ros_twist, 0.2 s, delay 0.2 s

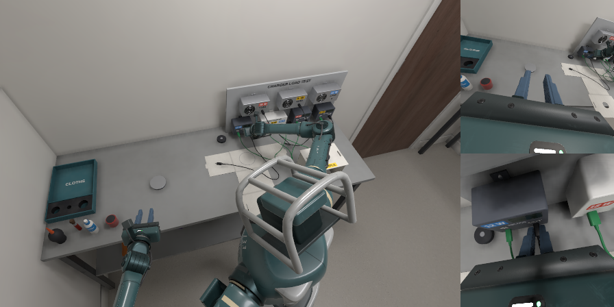R 495 -575 64, 49 -39 -78, -61 -79 1, 11. L 475 149 274, 64 -67 -37, -72 -70 1, 27. Base. Camera 21 311 1139, 34 -51 -79, -80 -59 3

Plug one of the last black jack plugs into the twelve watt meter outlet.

right_twist: {linear: {x: -0.037, y: 0.032, z: -0.005}, angular: {x: -0.03, y: 0.01, z: 0.01}}
right_gripper: {position: 0.021}
left_twist: {linear: {x: 0.000, y: 0.000, z: 0.000}, angular: {x: 0.00, y: 0.00, z: 0.00}}
left_gripper: {position: 0.027}
cmd_vel: {linear: {x: 0.001, y: -0.001}, angular: {z: 0.00}}
